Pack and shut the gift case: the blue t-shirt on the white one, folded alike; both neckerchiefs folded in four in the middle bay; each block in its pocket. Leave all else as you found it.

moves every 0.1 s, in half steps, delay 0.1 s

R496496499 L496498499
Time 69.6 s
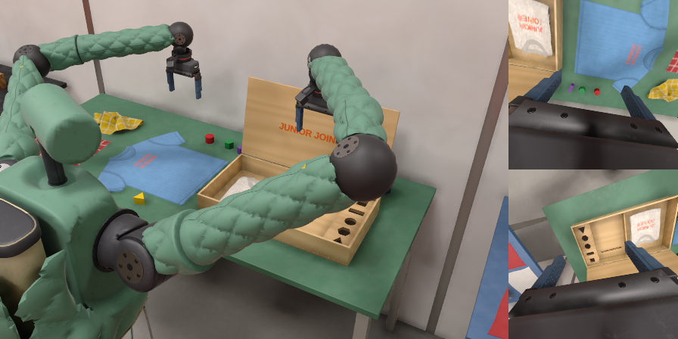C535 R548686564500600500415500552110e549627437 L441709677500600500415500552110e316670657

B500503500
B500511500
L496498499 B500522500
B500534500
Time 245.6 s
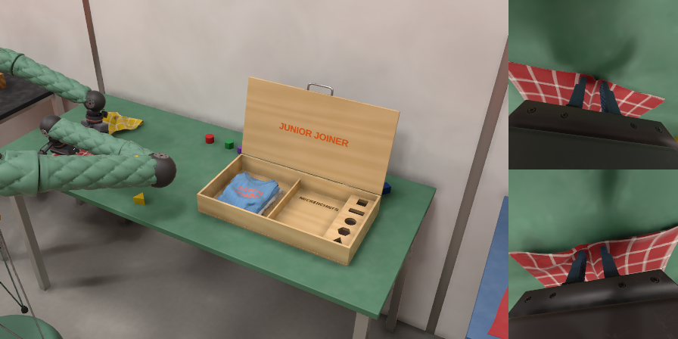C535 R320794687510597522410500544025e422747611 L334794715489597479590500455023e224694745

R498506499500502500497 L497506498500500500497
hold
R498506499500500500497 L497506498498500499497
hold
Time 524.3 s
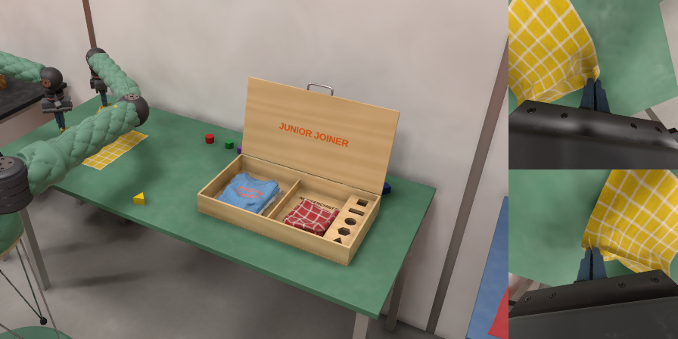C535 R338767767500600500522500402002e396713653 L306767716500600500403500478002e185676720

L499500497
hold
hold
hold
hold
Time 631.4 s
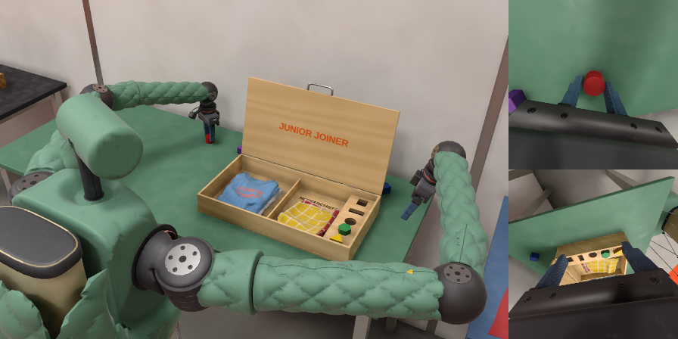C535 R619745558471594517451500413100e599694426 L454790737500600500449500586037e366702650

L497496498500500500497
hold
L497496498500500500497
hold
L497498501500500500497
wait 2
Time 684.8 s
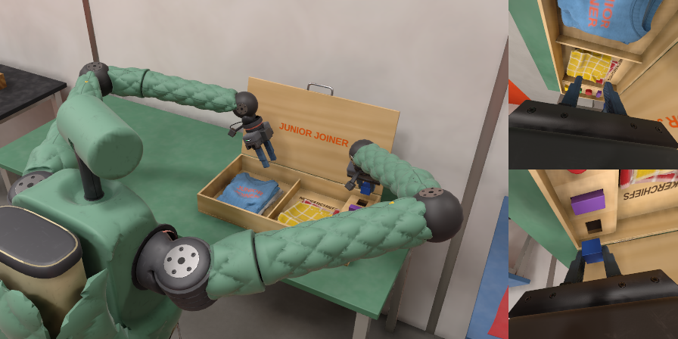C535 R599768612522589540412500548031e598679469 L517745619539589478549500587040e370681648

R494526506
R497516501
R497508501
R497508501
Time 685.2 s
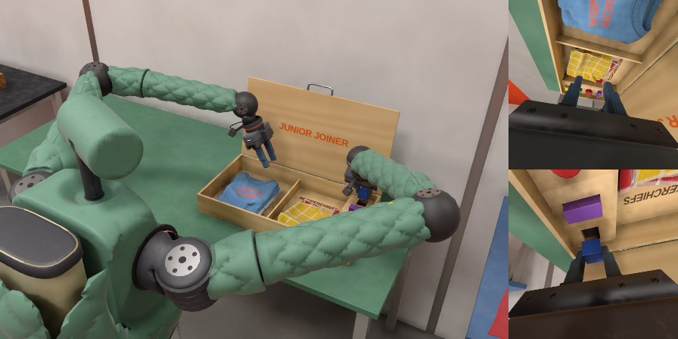C535 R598772613522589541412500548031e599681471 L517745619539589478549500587040e370681648

R497514501
R497518498e503532517
R497516498e504538515
R498510499
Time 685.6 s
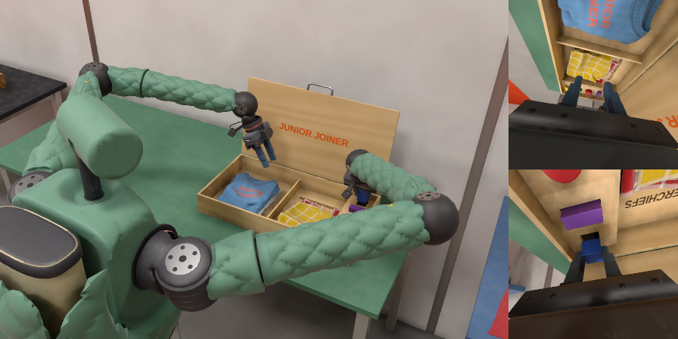C535 R598776613522589540412500548031e599685471 L517745619539589478549500587040e370681648

R498504499
hold
hold
hold
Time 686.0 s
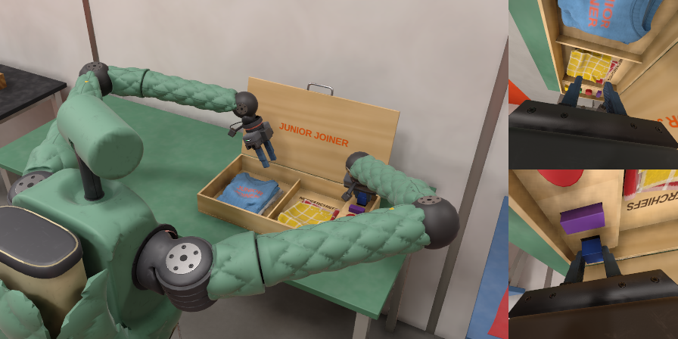C535 R598777613522589541412500548031e600686471 L517745619539589478549500587040e370681648

hold
hold
hold
R498498499
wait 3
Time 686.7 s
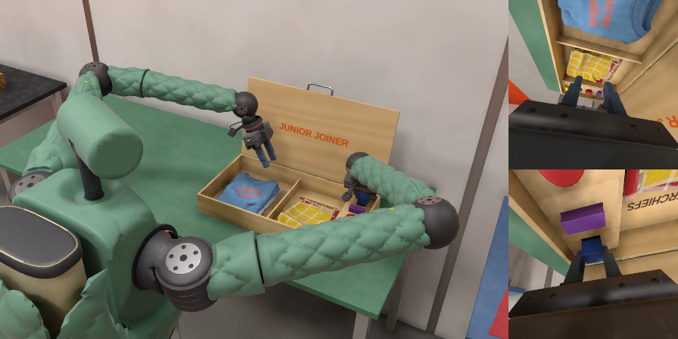C535 R598777613522589541412500548031e600686471 L517745619539589478549500587040e370681648

hold
R496498499
R496500499
R497502498
R497502498
R497504498
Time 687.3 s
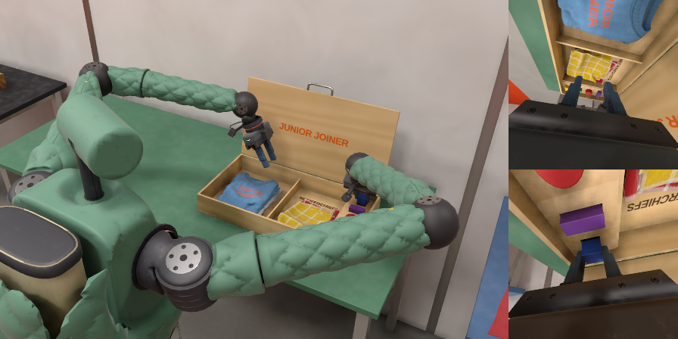C535 R598778613523588541412500548031e600687471 L517745619539589478549500587040e370681648

R497506498
hold
hold
L498498499500500500540
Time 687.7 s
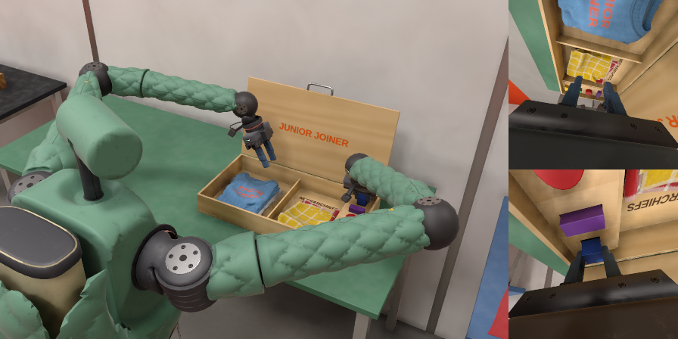C535 R598778613523588541412500548031e600687471 L517745619539589478549500587040e370681648

L498498499500500500540
L497496501500500500540
L497496501501500498540
L497496498501500498525
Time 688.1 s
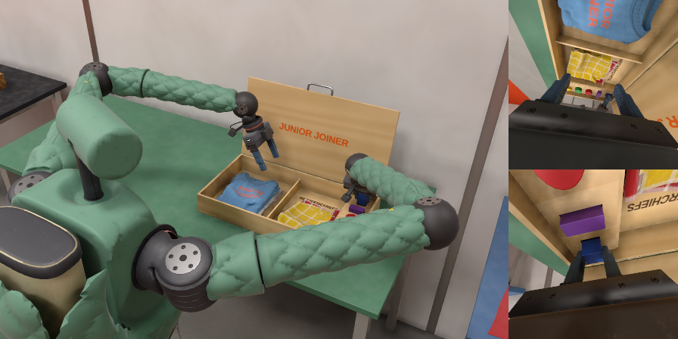C535 R598778613523588541412500548031e600687471 L517745619540589478549500587080e370681648

L497498498
hold
hold
hold
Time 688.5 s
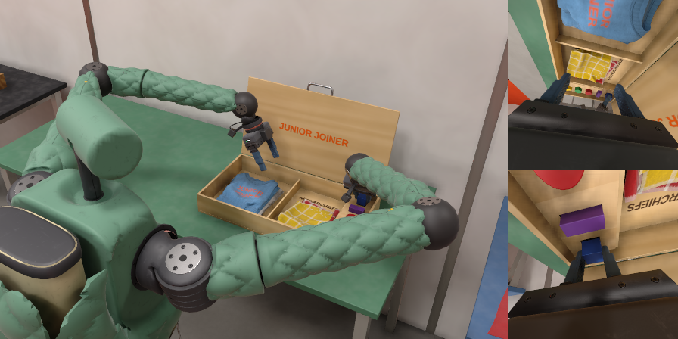C535 R598778613523588541412500548031e600687471 L517745619540589478549500587103e370681648

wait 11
R498504499 L498498499
hold
R498502499
R498500499
R498496499
R497494498
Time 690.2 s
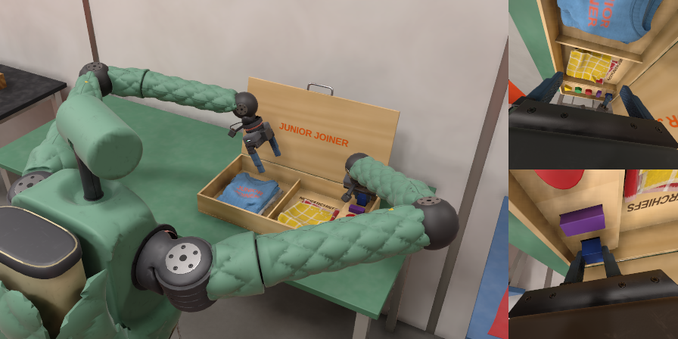C535 R598778613522589541412500548031e600687471 L517745619540589478549500587105e370681648

R495494497
R493494496
R496498495
R497500498
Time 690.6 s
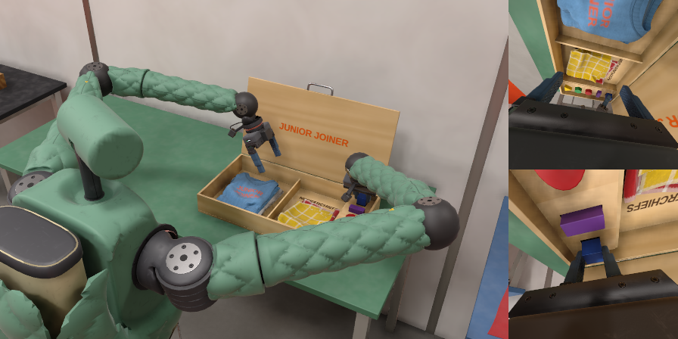C535 R598777613522589541412500548031e600687470 L517745619540589478549500587105e370681648

R497502498
hold
R498500499
hold
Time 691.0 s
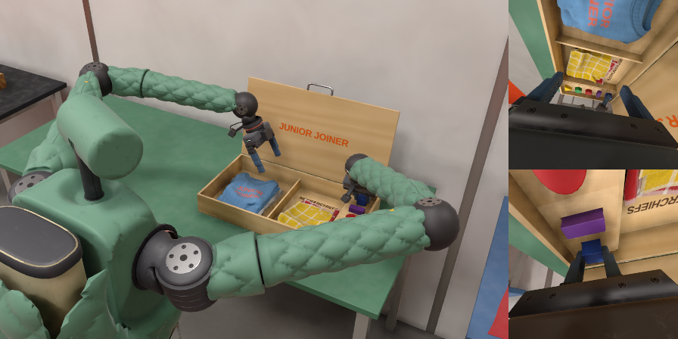C535 R598778612522589540412500548031e600687471 L517745619540589478549500587105e370681648

hold
hold
R497500498
R497502498
R497502501
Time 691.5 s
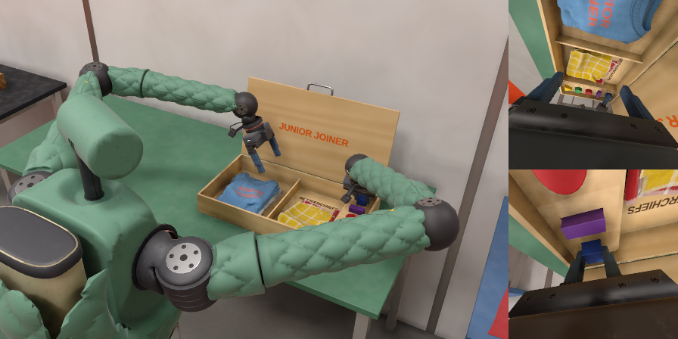C535 R598779612522589540412500548031e600687471 L517745619540589478549500587105e370681648

R497502501
hold
hold
hold
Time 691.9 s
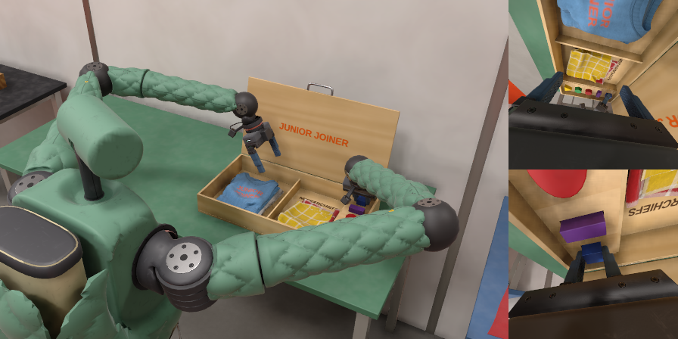C535 R598780612522589540412500548031e600688471 L517745619540589478549500587105e370681648

R498496499501502498510
R498496499501502498506
R497496498500500500500
hold
hold
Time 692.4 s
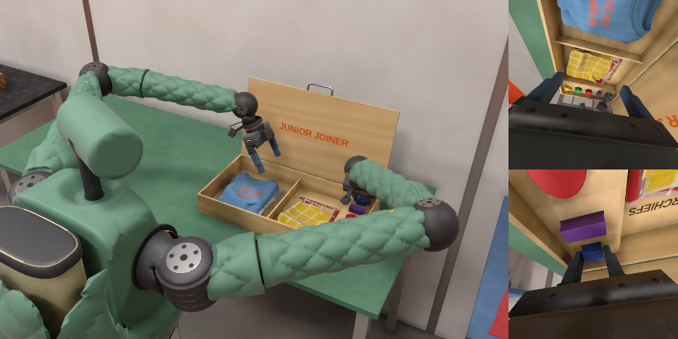C535 R598780612523588541412500548037e600688471 L517745619540589478549500587105e370681648

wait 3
R497488498
R494478494
R492468490
R489460488e498488499
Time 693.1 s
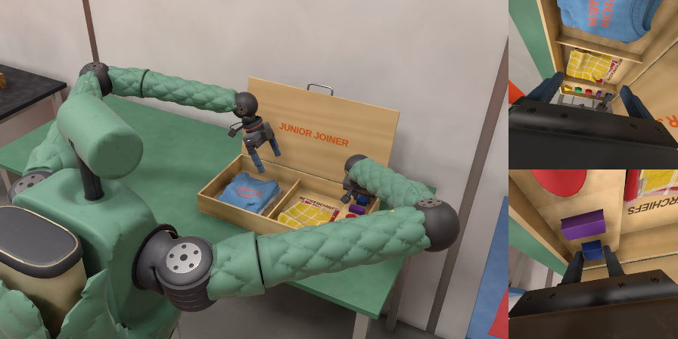C535 R597776611523588541412500548037e600687469 L517745619540589478549500587105e370681648

R487454487e497484501
R489454488e497486501
R492466490
R494478494
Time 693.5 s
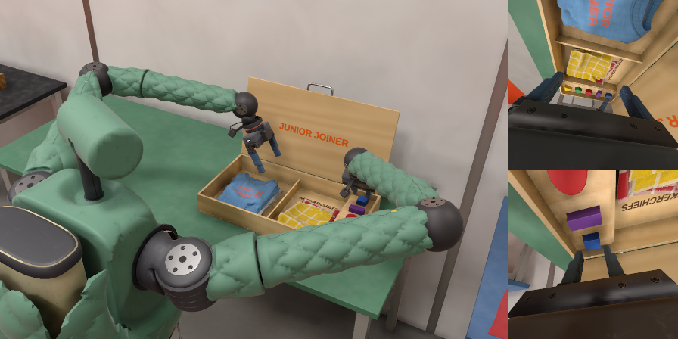C535 R596769609523588541412500548037e600683466 L517745619540589478549500587105e370681648

hold
R497494498
hold
hold
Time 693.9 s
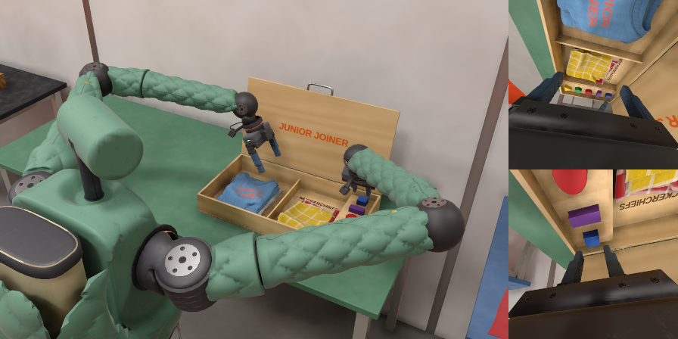C535 R595767609523588541412500548037e600683465 L517745619540589478549500587105e370681648

R498486489500496500503 L497482501502500501460
R497476476500490500500 L499464502505500503460
R498466460500486500500 L503442502509500504460e523464491
R497460450500482500500 L505432503513498506460e528454487
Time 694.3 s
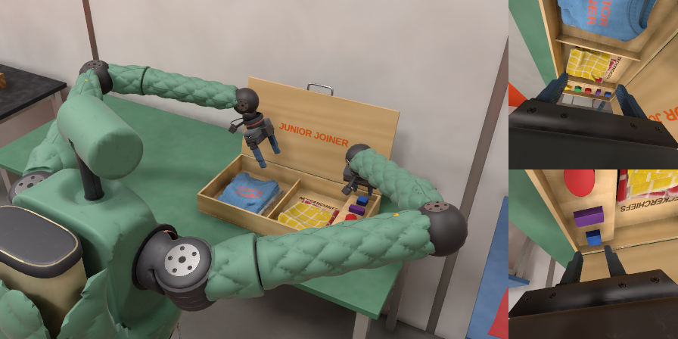C535 R595762602519589542409500541040e600683458 L518736620537591482549497587065e372676646

R502454439500478500500 L511422509514498507467e534450484
R504458433500478500500 L514420514514500507500e537456484
R509460429500478500500 L517416518514500507500e539452480
R508466426500478500500 L519420518514498507500e543452478
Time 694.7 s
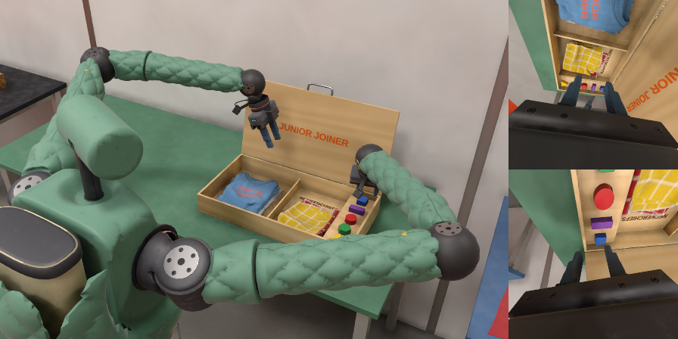C535 R597755590513588545404500527040e600684440 L521722622533594491548491587034e377663642

R509470429500476500500 L519424518513498506500e545458479
R510476435500472500500 L519432518513498506500e545464479
R511480436502470501500 L523434520511498505500e548470479
R515482431502470501500 L528430523511498505500e554470476
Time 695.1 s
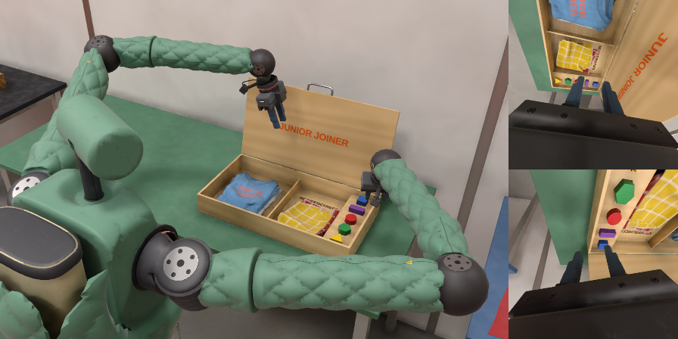C535 R600750575504588547400500507040e598690422 L526707626529596500548485587034e384653637

R517480427502470501500 L533428527511498505500e559472476
R520480427501470498500 L534428528511498505500e563472474
R520482427501472498500 L535436530510498507500e562476471
R518484426502470501500 L535440535510498507500e568482470
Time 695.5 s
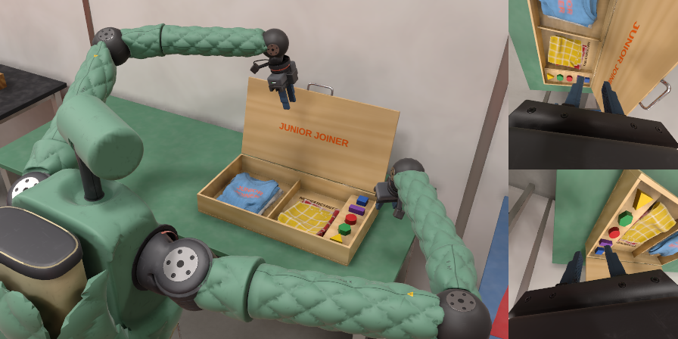C535 R605747559493587548401501485040e594696406 L534692633524597508547481586034e394645632

R516486432502470501500 L533450534511498505500e566488472
R514488435500470500500 L535460535511498505500e565492474
R512492438500470500500 L533474536511498505500e567498475
R510494442502470501500 L534486539509498504500e568506478
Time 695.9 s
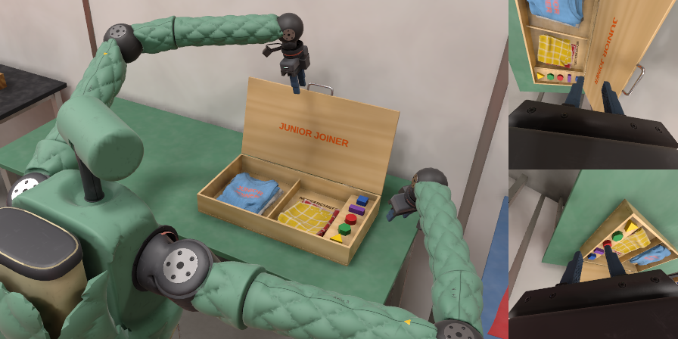C535 R608745545482587546407500463040e591702396 L542684640520597515547477585034e404642626

R508496441502470501500 L535496545511498502500e568516480
R506496440502470501500 L539498550509498501500e574518479
R504496443502470501500 L539500550508498503500
R504496450502470501500 L536502548508498503500
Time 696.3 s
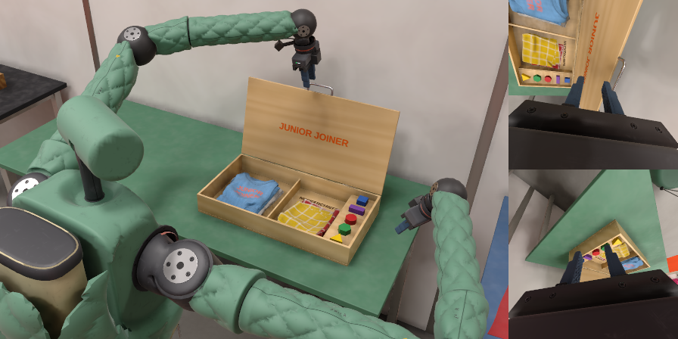C535 R611745532471586542417500444040e587706389 L551684651517596521547473584034e415643623

R500496460502472501500 L531506544509498501500
R499496468502476501500 L526506541509498501500
R497496479502484501500 L518504531
R496496485500488500500 L510502521
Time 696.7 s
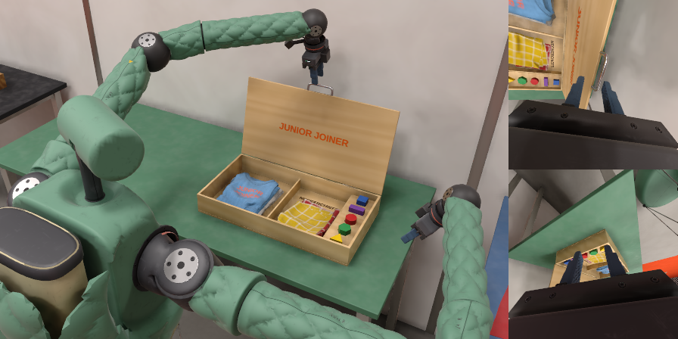C535 R612745525463585538429500430040e586708386 L558686660515595526546470584034e424647620

L503500509503500499500e536514485
hold
hold
L496498499
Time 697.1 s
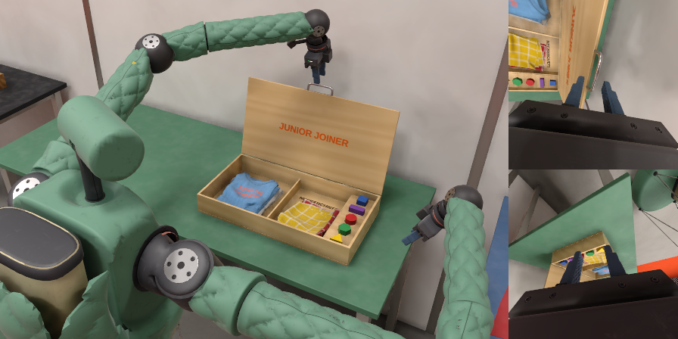C535 R611745525462585537430500428040e586708386 L559686660515595527546469583034e425647619

hold
hold
R497498501
L496498499
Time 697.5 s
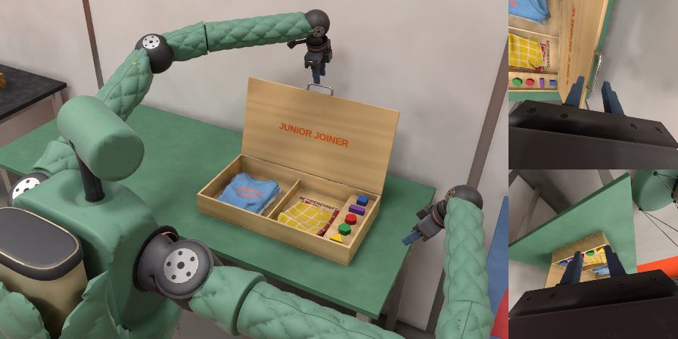C535 R611745525462585537430500428040e586708386 L559686661515595527546469583034e426647619

hold
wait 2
L497502501500500500494
L499508504
L503516509
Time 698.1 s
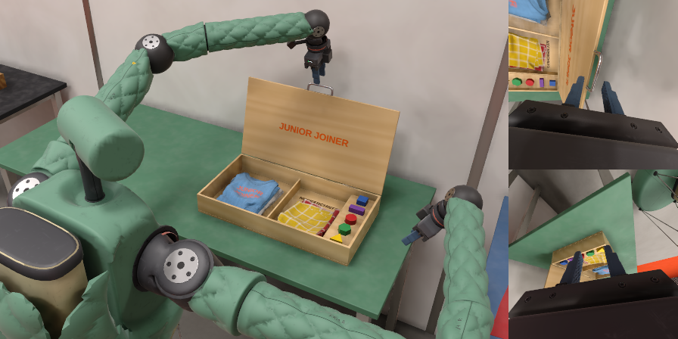C535 R611745525462585537430500428040e586708386 L559687661515595527546469583032e426648619

L507520512
L505524511
L504524508
L502526508
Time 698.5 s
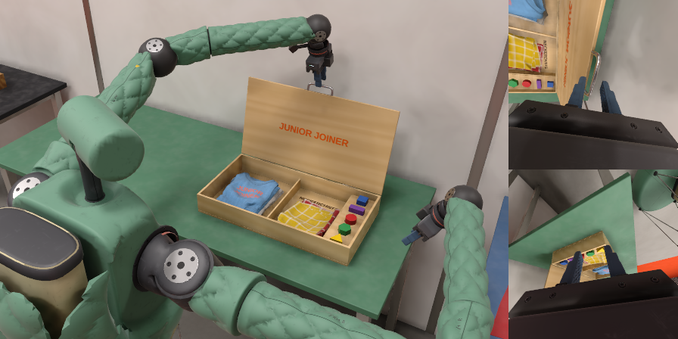C535 R611745525462585537430500428040e586708386 L561692664515595527546469583028e428652620

L502526508
L499518504e529522493
L497510501e527516492
hold
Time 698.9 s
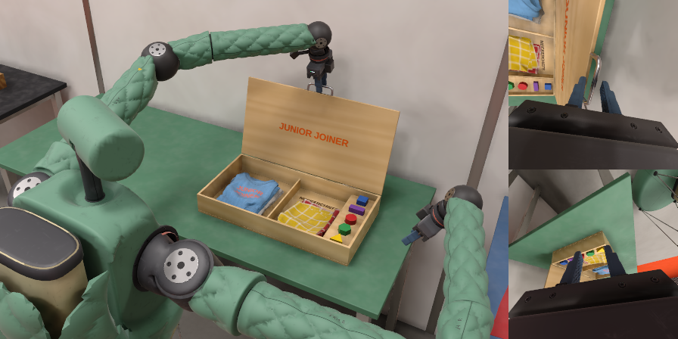C535 R611745525462585537430500428040e586708386 L562698665515595527546469583028e429653621

L496498499
hold
hold
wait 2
L497496498
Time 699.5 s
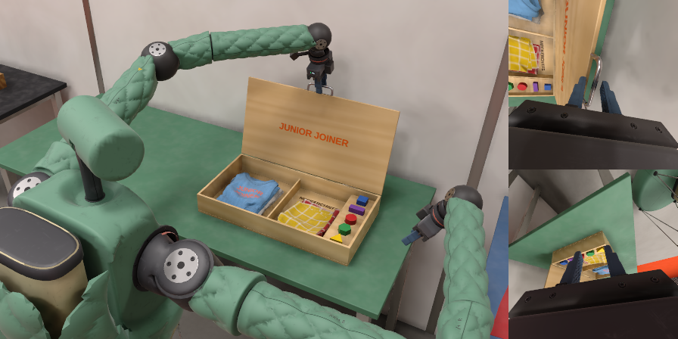C535 R611745525462585537430500428040e586708386 L562698665515595527546469583028e429654621

hold
L497494498
hold
hold
L496498499500500500497
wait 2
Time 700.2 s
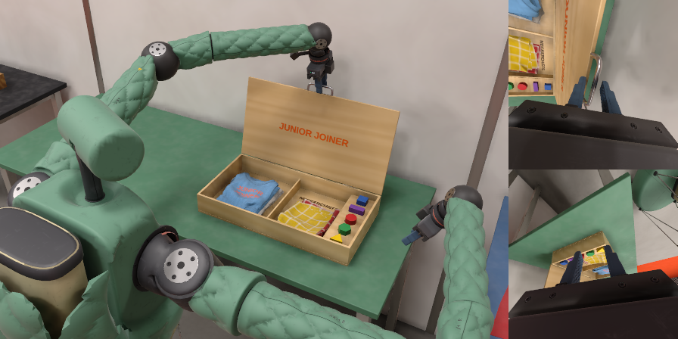C535 R611745525462585537430500428040e586708386 L562698665515595527546469583024e429654621

L497496498500500500497
hold
L497496498500500500497
hold
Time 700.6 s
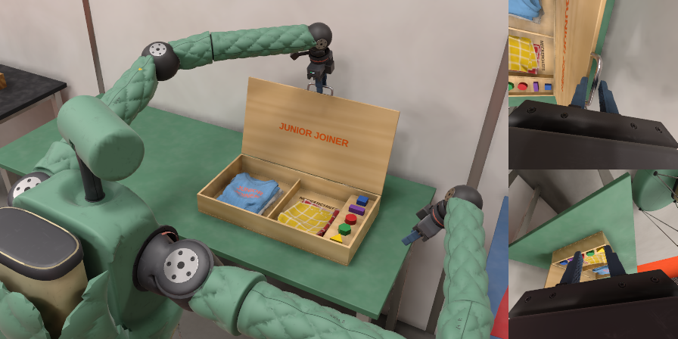C535 R611745525462585537430500428040e586708386 L562698665515595527546469583018e429654621

L496496499500500500497
hold
L496498499501500498497
hold
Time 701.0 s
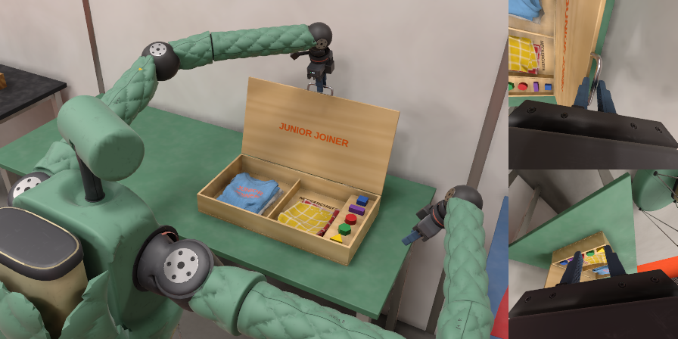C535 R611745525462585537430500428040e586708386 L562698665515595527546469583012e429654621

L496496499500500500497
hold
L497496498500500500497
hold
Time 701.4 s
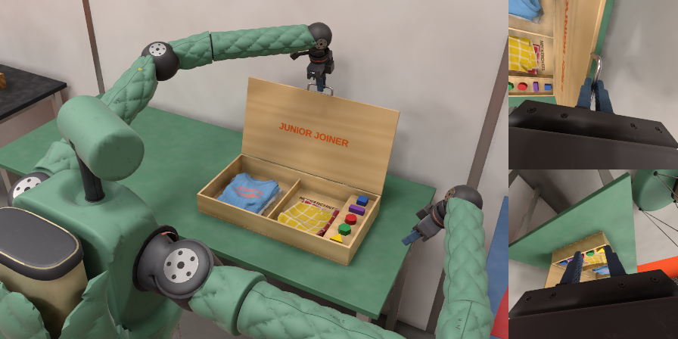C535 R611745525462585537430500428040e586708386 L562698665515595527546469583008e429654621

hold
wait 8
L491496489
L484492477502498497500
L477492466505498496500
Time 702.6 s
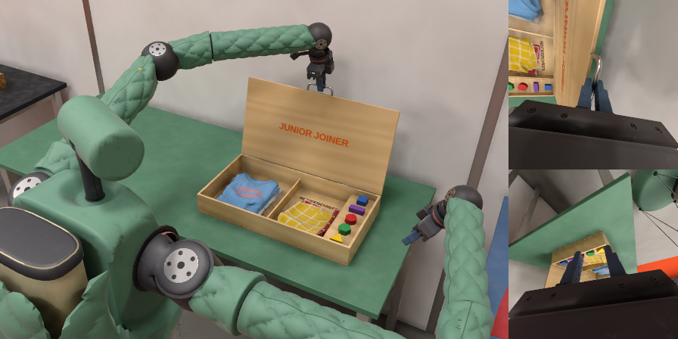C535 R611745525462585537430500428040e586708386 L561697664515595528546469583008e426652622

L472492460505500496500e484486502
L469492453505500496500e480482501
L468494450505498496500e482484502
L467496449507498497500e482486502
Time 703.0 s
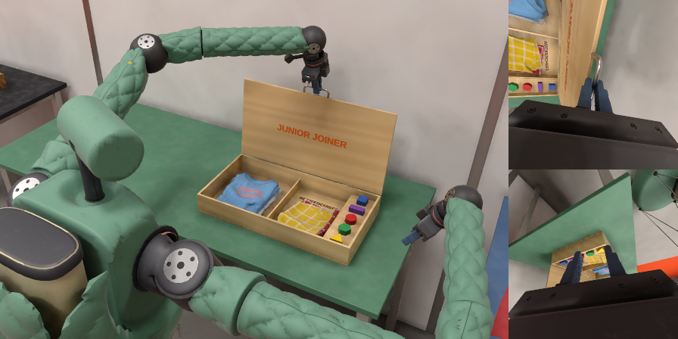C535 R611745525462585537430500428040e586708386 L556696655518593532545463581008e417646623

L468498450507500497500e483486501
L468500450506500494500e483488501
L468502447506500494500e484488499
L467504449505500496500e487488498
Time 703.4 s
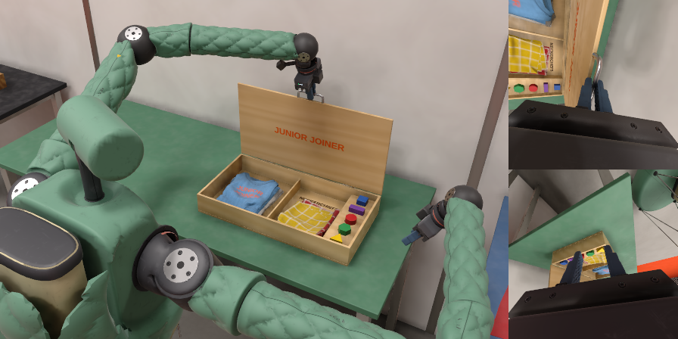C535 R611745525462585537430500428040e586708387 L549696642521590538544456579008e409640623

L468506450505500496500
L468508450507500497500
L468508450507500497500
L468512450507500497500e496490495
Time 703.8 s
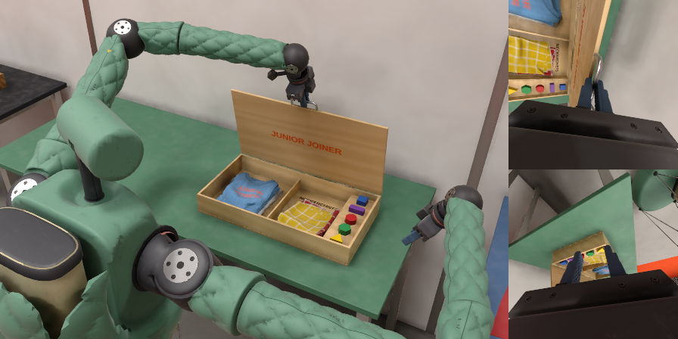C535 R611745525462585537430500428040e586708387 L544698633523588542543452577008e404636623

L470512451506500494500e498488492
L468514450508500496500
L468516450507500497500
L469518453507500497500
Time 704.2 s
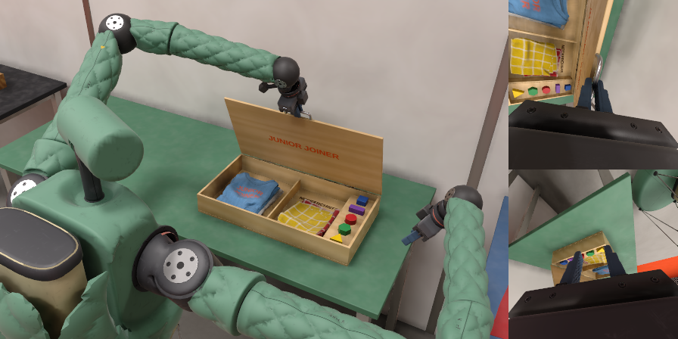C535 R611745525462585537430500428040e586708387 L538702622526584547541446574008e400632621

L470520454505500496500e507494493
L470522454505500496500
L470524454508500496500
L471526457508500496500
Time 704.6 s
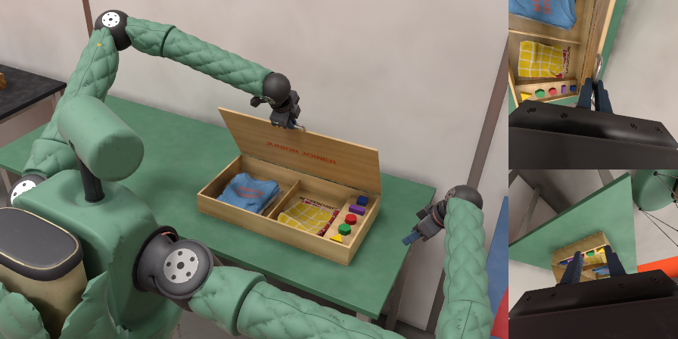C535 R611745525462585537430500428040e586708387 L532707613529581551539442571008e398629620

L471526457507500497500
L475524462507500497500e522498493
L479522467507500497500e523498491
L482516473e521502494
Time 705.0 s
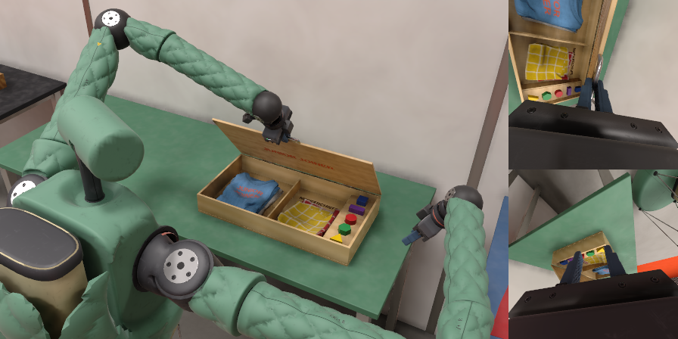C535 R611745525462585537430500428040e586708387 L527715604531577556537436567008e400628618

L486510481503500499500e518506498
L489502491e517506499
hold
R496496499
